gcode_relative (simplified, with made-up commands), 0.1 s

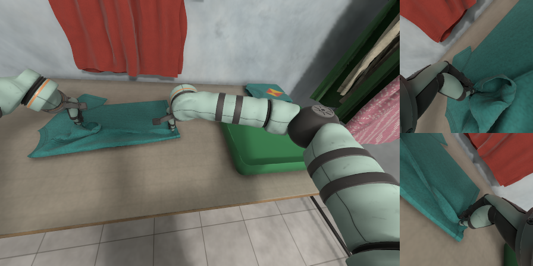R 699 -126 747, 0 0 -100, 100 0 0, 0, tips 11 34 105, 18 43 106, 4 43 105. L 787 172 751, 0 0 -100, -100 0 0, 0, tips 12 -30 103, 18 -38 104, 4 -35 104. Base. Head -21 24. Camera 282 -32 1159, 63 -32 -71, -32 -94 13

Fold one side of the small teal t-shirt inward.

G4 P0
